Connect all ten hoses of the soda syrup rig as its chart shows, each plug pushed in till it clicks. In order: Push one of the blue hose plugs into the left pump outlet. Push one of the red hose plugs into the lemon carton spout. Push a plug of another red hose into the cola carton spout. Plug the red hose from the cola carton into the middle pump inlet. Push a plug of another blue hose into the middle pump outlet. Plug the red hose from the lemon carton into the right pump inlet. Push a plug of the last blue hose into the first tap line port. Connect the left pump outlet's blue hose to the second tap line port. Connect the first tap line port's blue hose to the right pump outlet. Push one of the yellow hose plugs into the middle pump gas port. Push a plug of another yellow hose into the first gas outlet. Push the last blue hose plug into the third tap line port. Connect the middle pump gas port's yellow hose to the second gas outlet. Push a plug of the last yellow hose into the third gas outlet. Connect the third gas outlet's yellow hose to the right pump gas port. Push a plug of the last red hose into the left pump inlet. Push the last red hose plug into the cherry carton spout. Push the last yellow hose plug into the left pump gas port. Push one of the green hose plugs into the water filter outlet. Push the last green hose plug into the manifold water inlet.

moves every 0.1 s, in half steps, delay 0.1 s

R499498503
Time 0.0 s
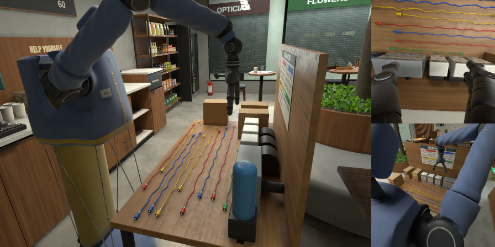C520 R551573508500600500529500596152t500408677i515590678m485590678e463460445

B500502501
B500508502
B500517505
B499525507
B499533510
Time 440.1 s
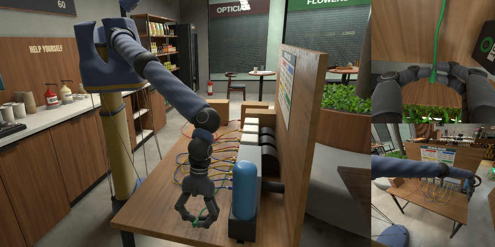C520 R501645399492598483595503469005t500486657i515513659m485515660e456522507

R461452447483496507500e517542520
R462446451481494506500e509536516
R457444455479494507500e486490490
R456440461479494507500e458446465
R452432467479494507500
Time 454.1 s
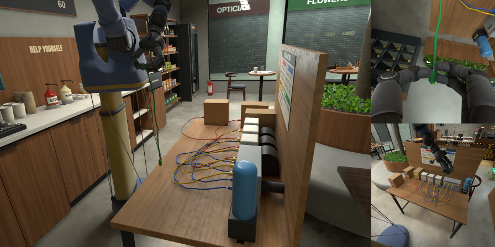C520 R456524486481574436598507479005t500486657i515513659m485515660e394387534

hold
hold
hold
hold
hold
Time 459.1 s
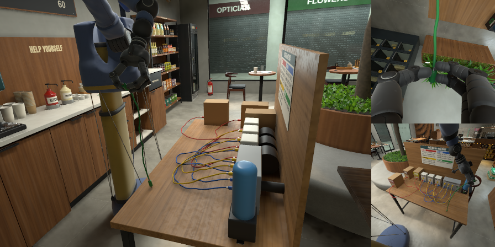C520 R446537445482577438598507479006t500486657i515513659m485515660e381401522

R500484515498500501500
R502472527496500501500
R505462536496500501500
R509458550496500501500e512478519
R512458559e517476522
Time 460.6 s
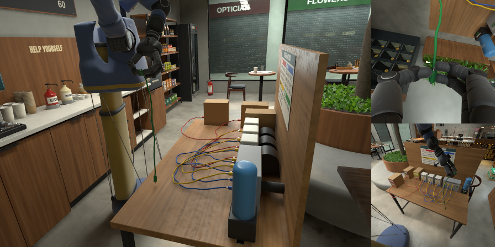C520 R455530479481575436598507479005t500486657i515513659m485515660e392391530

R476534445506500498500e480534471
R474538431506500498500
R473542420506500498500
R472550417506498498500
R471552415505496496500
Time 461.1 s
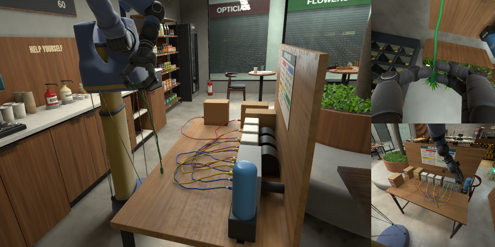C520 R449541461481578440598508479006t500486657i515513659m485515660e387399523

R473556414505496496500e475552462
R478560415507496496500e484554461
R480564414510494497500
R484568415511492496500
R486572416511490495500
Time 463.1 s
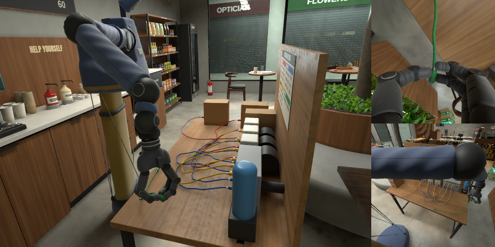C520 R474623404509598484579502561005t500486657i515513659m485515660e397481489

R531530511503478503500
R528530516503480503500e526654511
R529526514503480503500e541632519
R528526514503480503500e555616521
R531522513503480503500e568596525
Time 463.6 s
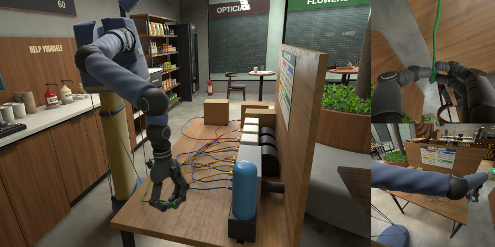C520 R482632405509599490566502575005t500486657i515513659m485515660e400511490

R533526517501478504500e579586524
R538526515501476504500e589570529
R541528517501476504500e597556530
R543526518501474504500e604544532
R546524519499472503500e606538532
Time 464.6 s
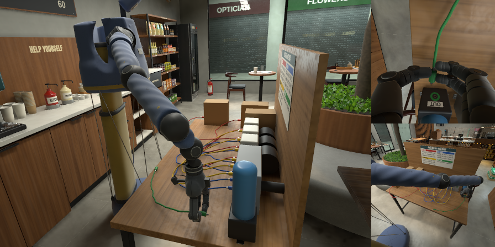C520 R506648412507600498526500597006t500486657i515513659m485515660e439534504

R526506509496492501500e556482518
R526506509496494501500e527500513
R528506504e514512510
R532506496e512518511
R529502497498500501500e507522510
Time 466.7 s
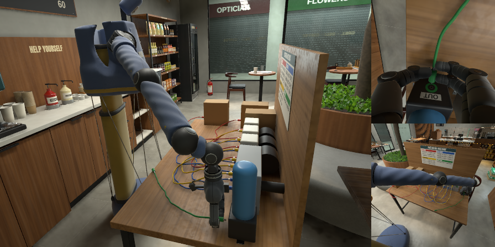C520 R520653410506600497519502598006t500486657i515513659m485515660e452538509

Re498524494
Re498524494
Re500520494
Re502520493
Re502522493
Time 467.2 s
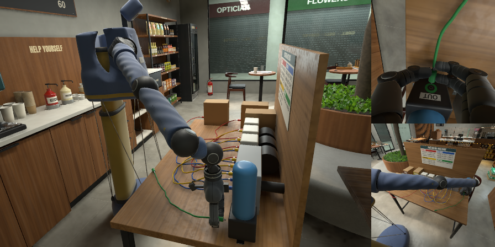C520 R520653411506600497519502598006t500486657i515513659m485515660e450547507

Re503524495
R494494508e503522495
Re505518496
Re507514496
Re510510497
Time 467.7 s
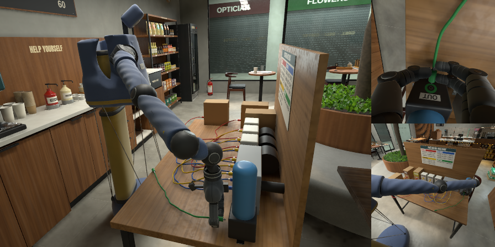C520 R520652411506600497519502598006t500486657i515513659m485515660e447555505

Re510506497
R496494508
hold
hold
R496496508
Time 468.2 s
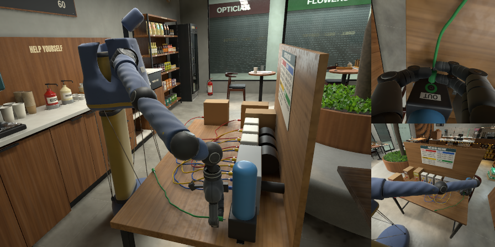C520 R519652411506600497519502598006t500486657i515513659m485515660e447558504

hold
hold
R500496506499500498500e507502502
R504496507e509502503
R510496505e514500506
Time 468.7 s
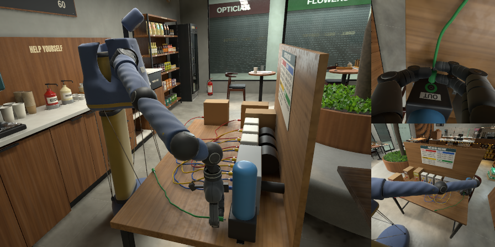C520 R520653411506600497519501598006t500486657i515513659m485515660e447559504

R513494502e516494505
R511496503501502497500e516494505
R508494504e514492504
R505492503501500497500e513488502
R505492503504500499500e515482502
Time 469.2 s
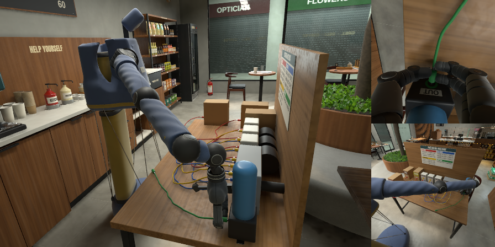C520 R523653410507600498520500598005t500486657i515512659m485515660e450559505

R505492503508500498500e515482502
R509492503508500498500
R511494503507500496500
R514492504507502496500e516490503
R514492504506502498500t500518489m500481489e511504507
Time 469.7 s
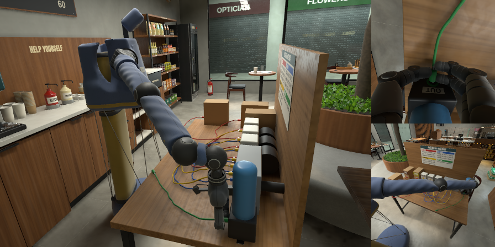C520 R524653409509599506519492598005t500486657i515511659m485516661e452554505

R513494507504500499500e513514508
hold
hold
R510494505
hold
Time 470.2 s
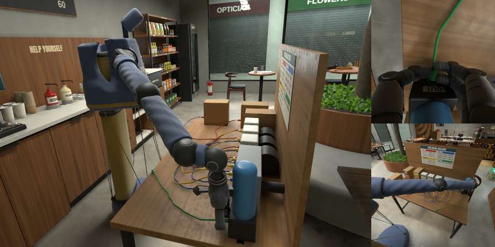C520 R525652409510599509519489598005t500486658i515511659m485515660e452554505

R511494507500502500500
hold
hold
R507494508i500485492m500482491e508512506
R505494509t500512492i500491495m500488494e500518506
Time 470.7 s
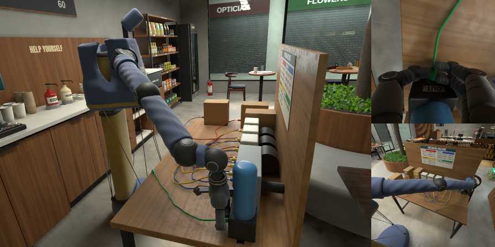C520 R525653409510599509519489597005t500486658i515512659m485515660e452554505

R501494510t500499498i500503499m500499498e500524506
R499494511t500490501i500511501m500508500e500524506
Rt500489501i500512501m500509500
Rt500489502i500513502m500509501
Rt500496501i500506501m500507502
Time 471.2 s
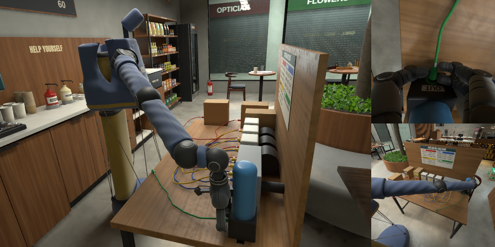C520 R526653409510599509519489597021t500477658i515521660m485520659e452559506

Rt500499500i500501500m500507502
hold
hold
R494494508497500499500t500504500i500496500m500498500e499516504
R492494509495500497500m500495500e494528506
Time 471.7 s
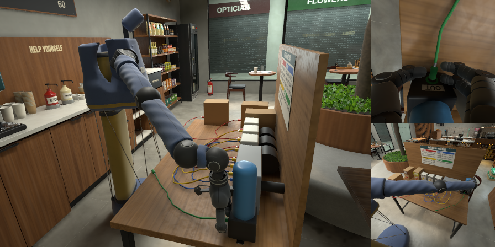C520 R526653409510599509520489597028t500475658i515524660m485526660e452559506

R493496511492500496500e490542509
R493496511492500496500t500499500i500499500m500500499e491544511
R491498511492500496500t500502499i500497499m500498499e490540509
R490496509492500496500t500501500i500499500m500498500e489528505
R493496511492500496500t500502498i500497498m500496499
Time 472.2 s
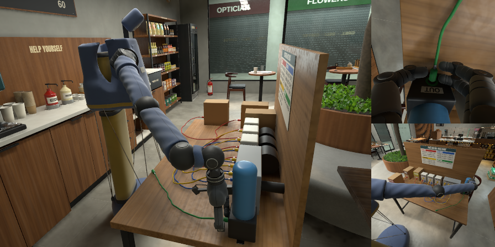C520 R525653410513599502519495598020t500478658i515520660m485522659e448570509

R495496510494500495500t500499500i500501500m500498500
R494496508494500495500t500499501
R492498509492500496500m500500501
R495498510492500496500
R495498510494500495500
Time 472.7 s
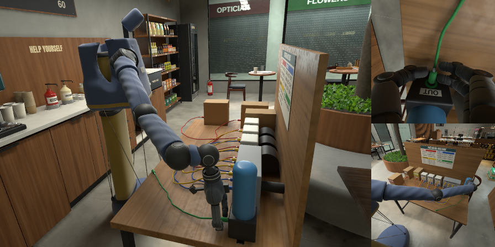C520 R524654410516599495520501598019t500478659i515520660m485520660e445580511

R495494506
hold
hold
hold
hold
hold
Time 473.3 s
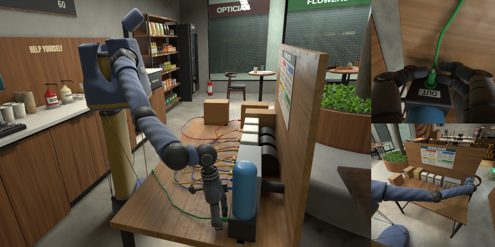C520 R523654410518598494520503598019t500478659i515520660m485520660e443584512

R498492507
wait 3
Rt500506500i500496501m500495500
hold
Ri500495500m500495500
Rt500499500i500494500m500495500
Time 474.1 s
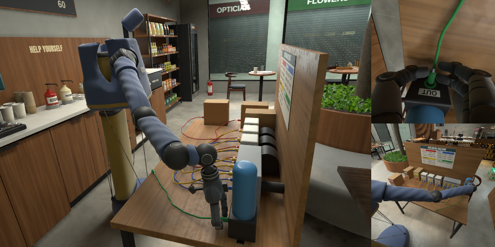C520 R523653410518598494520503598013t500482659i515518661m485517660e443584512

Ri500494499m500500499
Rt500498499i500494499m500500499
Ri500494499
Ri500494499
Ri500494500
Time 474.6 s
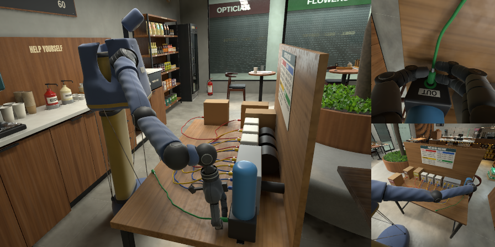C520 R523653410518598494520503598011t500480659i515512661m485516660e443584513

Ri500494499
Ri500494499
Rt500504499i500497498m500499500
Rt500509496i500494496m500495498
Rt500513494i500491494m500492496
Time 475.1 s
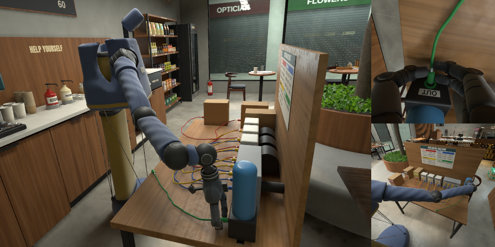C520 R523653410518598494520503598011t500479659i515508661m485515660e443584513

Rt500513493i500490494m500492496
hold
Rt500512494
Ri500489494m500493497
hold
R500494506501500502500t500517490i500485491m500489494
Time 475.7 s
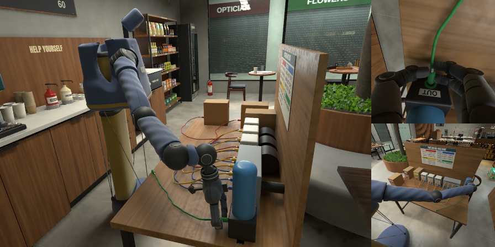C520 R523653410518598494520503598007t500481659i515508661m485513659e443584512

Rt500521487i500482489m500486492
R500494508501502504500m500485492
R500492508501502504500t500521487i500482489
R500492508502502506500
R500492508502504506500
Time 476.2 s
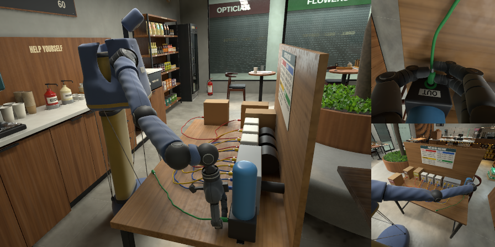C520 R523653410516599494522502598005t500482659i515508660m485512659e444583512

R502492508502504508500i500482489
R502492508502504508500
R506492506
R512496505
R515494502
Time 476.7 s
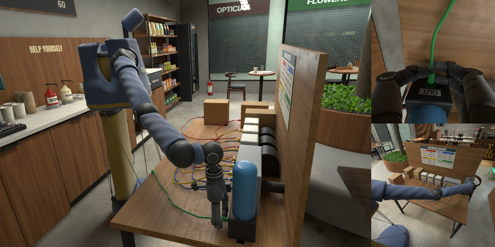C520 R523653411510599496525502597005t500482659i515507661m485512659e447579512

R518494503
R514496504501500502500
hold
hold
hold
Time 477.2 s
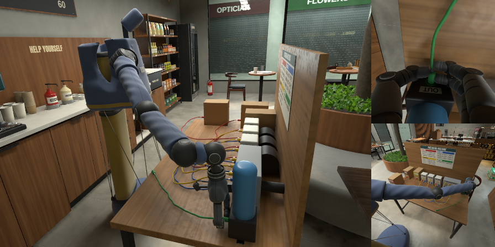C520 R525653410510599496525502597005t500482659i515508661m485513659e448577511

R506496506t500519488i500484490m500487493
R504496507t500509494i500496495m500496497
R502496508t500497499i500511498m500507500
R500496508t500493501i500515499m500510501
Rt500492502i500515500m500511502
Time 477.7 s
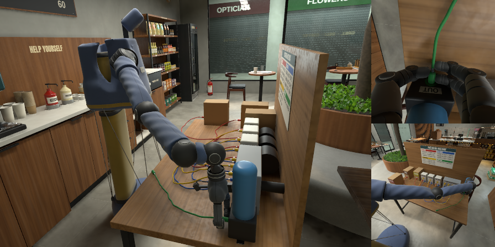C520 R525653410510599496525502597011t500481658i515513659m485516658e448578511

Rt500493502i500509501m500507502
Rt500496500i500503501m500503501
Rt500500499
Ri500499500
hold
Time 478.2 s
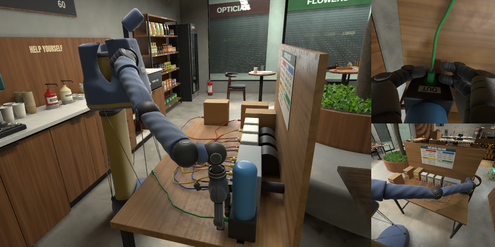C520 R525653411509599496525502597028t500474659i515524660m485524660e448577511

R496494508t500501500m500499500
R494486508
R492478509
R485464511
R475454514
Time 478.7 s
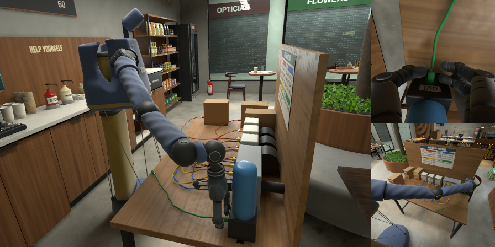C520 R524651411509599496525502597026t500475659i515524660m485523660e448578511

R458448521e498504501
R445448525e508518512
R447458525e521516519
R463468522e526508517
R472472519e527512521
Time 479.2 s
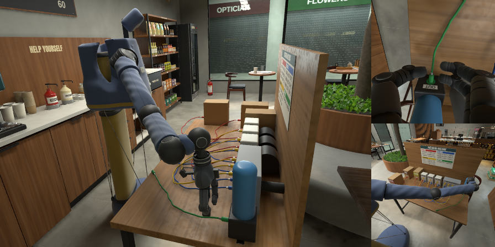C520 R513640414511599495525502597026t500475659i515524660m485523660e450583515

R472472517e529518525
R472474517e519540534
R468472518e507564542
R462468518e493574544
R460468519e484564534
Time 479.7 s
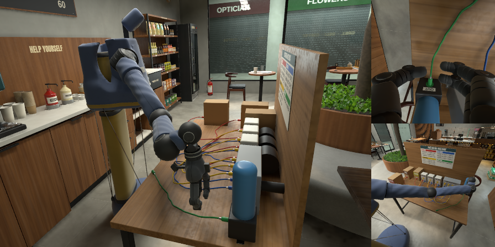C520 R505635417510599497525501597026t500475659i515524660m485523660e461592527

R469474514e477544520
R482484510e478524505
R491492505e482510495
hold
R499494503
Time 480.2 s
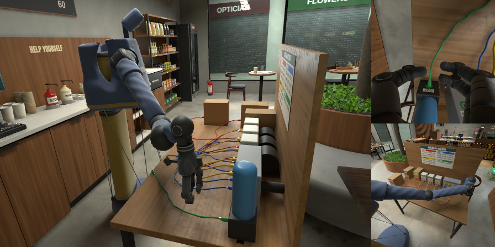C520 R500632419510599496525501597026t500475659i515524660m485523660e460603534

hold
hold
hold
R498496501
hold
R498496501
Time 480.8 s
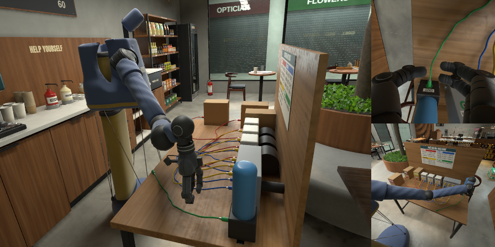C520 R500632418509599496525502597026t500475659i515524660m485523660e460603534

hold
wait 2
R497490503e488490489
R499480503e488480489
R499466503e488466489
R499452503e488456489
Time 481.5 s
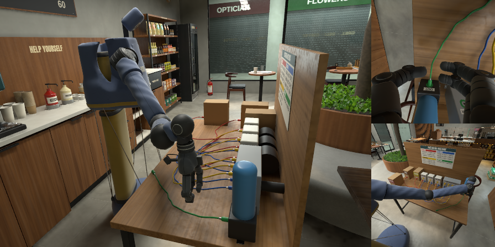C520 R500629418509599496525502597026t500475659i515524660m485523660e460601534

R497440503e492448488
R497446503e490450488
R499454503e488454487
R499458503e486456488
R499454503e488454489
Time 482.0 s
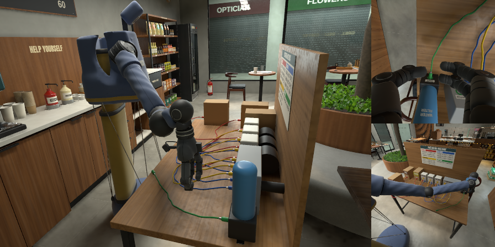C520 R500617418509599496525502597026t500475659i515524660m485523660e460590534

R499456503e486454490
R499456503e486454488
R497454503e486454488
R497452503e488452489
R499452503e488452487
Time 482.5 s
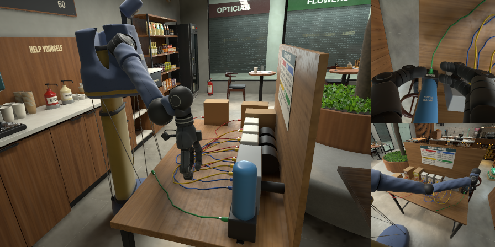C520 R500606418509599496525502597026t500475659i515524660m485523660e460580534

R499454503e488454487
R497456503e488456487
R497460503e486458488
R499470504e482460489
R499484504e482474489
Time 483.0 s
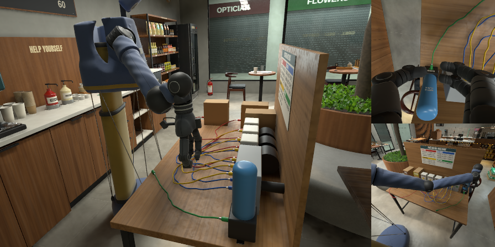C520 R500596418509599496525502597026t500475659i515524660m485523660e460569534

Re484488488
hold
hold
hold
R495494504498498501500t500503500i500497500m500497500
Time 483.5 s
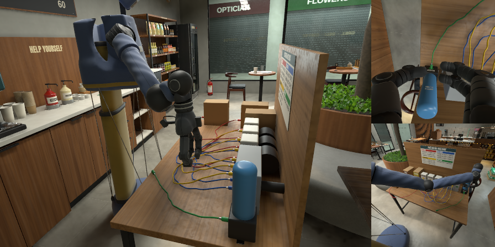C520 R500596418509599496525502597026t500475659i515524660m485523660e459567534

R489498505494496502500t500502499i500498499m500498499
R483502507489492505500t500508496i500493497m500493497
R478508509485486507500t500501499i500498499m500498499
R469512510480480508500t500506497i500495498m500494498
R461516510474476510500t500499501i500500501m500500501
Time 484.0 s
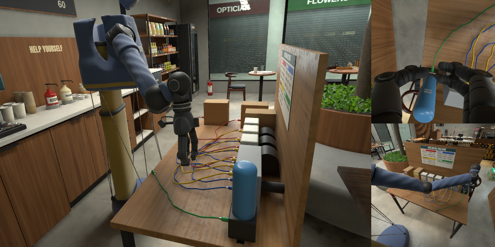C520 R497597419506599488517511598016t500480656i515519658m485518659e457571536

R454522512468472512500t500498502i500502502m500502502
R450526514464470511500
R454522514467474508500i500502501e399562511
R464516511475478506500e404544501
R469512508480482502500e397532492
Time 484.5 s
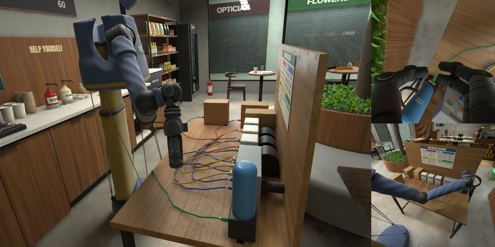C520 R486603421503592461492540591019t500478658i515520660m485520660e439589544

R471514509482482502500e379526488
R472512511484482501500e372520485
R473510513485482500500e370514486
R473508513487484500500e370510486
R473508513487484498500e362500487
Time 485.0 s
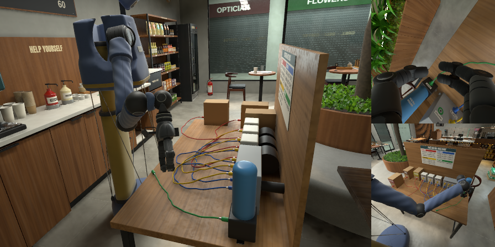C520 R479607423508585447477553582019t500478658i515520660m485520660e411597544

R473510515487482498500e356494488
R467514521485474500500e354496502
R461516529485468500500e355500520
R455518537485464500500e364504534
R453516550490458501500e390504538
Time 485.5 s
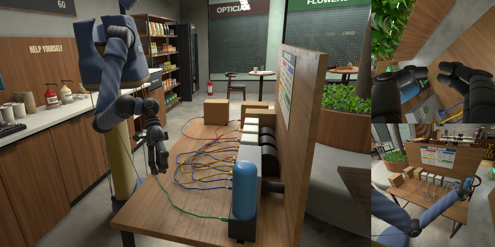C520 R471612427519578440460562568019t500478658i515520660m485520660e378599545

R451518564497452505500
R456514573505450511500e437486505
R462512575512452517500e429448461
R469510575515456522500e417412428
R471508574517458526500e414390412
